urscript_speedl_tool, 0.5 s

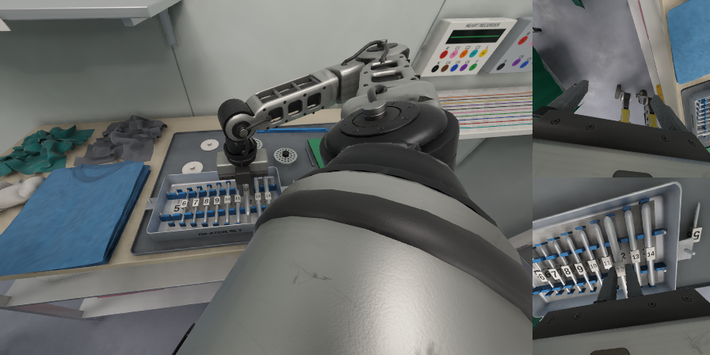R -53 395 310, 0 100 0, 99 0 12, 16. L -518 210 -73, 0 100 0, 50 0 87, 110. Base. Head -60 48. Camera 465, 0 74 67, 100 0 0

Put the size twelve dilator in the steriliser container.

speedl(in_tool([0.000, -0.001, 0.011, 0.01, 0.00, 0.01]), a=5) # right
rq_move(223) # right
speedl(in_tool([0.000, 0.000, 0.000, 0.00, 0.00, 0.00]), a=5) # left
rq_move(0) # left
set_base([0.000, 0.000, 0.000])
set_head([0.00, 0.00])
